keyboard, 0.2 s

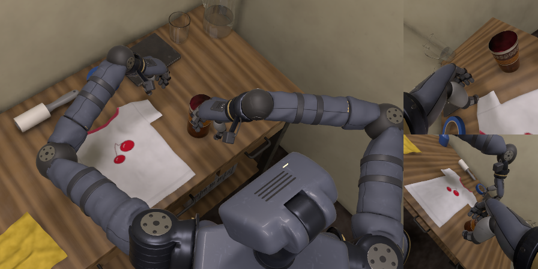R 101 989 599, 0 100 0, -87 0 50, 40, tips 15 20 124, 21 74 126, 4 75 126, -12 75 122, -28 77 109. L -52 1063 793, 0 100 0, -75 0 -66, 34, tips 15 -22 124, 21 -71 125, 4 -72 125, -12 -72 122, -28 -74 109. Camera 1200, 7 86 51, 100 -9 0

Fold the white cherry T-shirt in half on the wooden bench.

R> a17 f33 s8 q8 x1 L> a12 f17 w5 x1
